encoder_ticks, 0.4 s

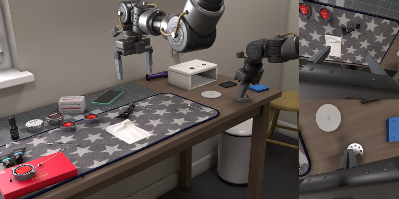R joints 1 0 -11 81 9 -62 3, 472 -207 29, 34 0 -94, -1 -100 0, 4. L joints 30 -2 -5 70 2 -100 3, 595 218 182, 0 0 -100, 0 -100 0, 110. Torso joints 945. Camera -391 874 546, 75 -55 -37, -60 -80 -4
2054,2046,1920,2968,2147,1346,2088,4,2388,2022,1994,2844,2076,911,2080,110,945

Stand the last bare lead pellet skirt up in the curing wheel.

2052,2047,1921,2980,2148,1336,2087,13,2388,2022,1994,2844,2076,911,2080,110,945
